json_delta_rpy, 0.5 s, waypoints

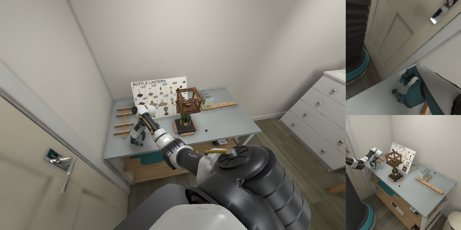R 512 -178 776, 0 0 -100, -1 100 0, 27, tips 15 26 125, 24 68 125, 6 67 125, -10 40 66, -21 39 59. Base. Head -41 46. Camera 63 -56 1476, 51 -46 -73, -66 -75 1

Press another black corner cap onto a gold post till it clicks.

{"arm": {"position": {"x": 1.5, "y": -1.3, "z": -40.0}, "rotation": {"roll": 0.0, "pitch": -0.1, "yaw": -0.2}, "grip": 0.29, "thumb": {"thumb_x": 0.1, "thumb_y": 0.2, "thumb_z": 0.1}, "index": {"index_x": -0.3, "index_y": 0.5, "index_z": 0.4}, "middle": {"middle_x": 0.0, "middle_y": 1.3, "middle_z": 0.0}, "ring": {"ring_x": 0.0, "ring_y": -0.1, "ring_z": 0.0}, "little": {"little_x": -0.2, "little_y": 0.5, "little_z": -0.4}}, "base": {"forward": 0.4, "left": -0.4, "turn_left": 0.0}}
